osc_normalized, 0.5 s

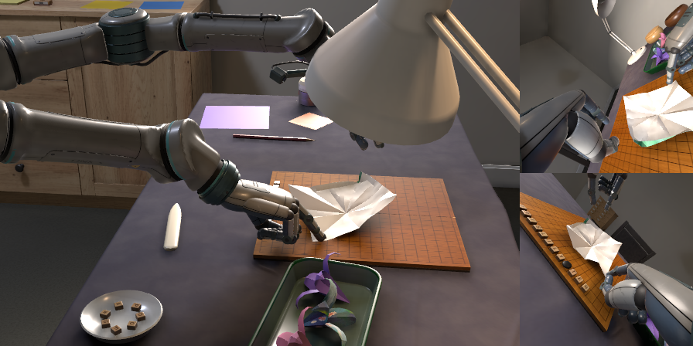R 666 168 745, 22 3 -97, 84 50 21, 0, tips 33 78 94, 29 110 116, 5 29 74, -8 26 69, -19 29 64. L 734 393 847, 39 -9 -92, -73 57 -36, 10, tips 15 -27 122, 15 -68 123, 6 -36 86, -8 -31 79, -18 -32 70. Camera 964 -618 1255, -35 84 -42, 92 39 0

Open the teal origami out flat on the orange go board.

[0.000, 0.000, 0.000, 0.000, 0.000, 0.000, 1.00, 0.000, 0.000, 0.000, 0.000, 0.000, -0.005, 0.000, 0.000, 0.000, 0.000, 0.000, 0.000, 0.000, 0.000, 0.000, 0.000, 0.000, 0.000, 0.000, 0.000, 0.000, 0.78, 0.000, 0.000, 0.000, 0.000, 0.000, 0.000, 0.000, 0.000, 0.000, 0.000, 0.000, 0.000, 0.000, 0.000, 0.000]
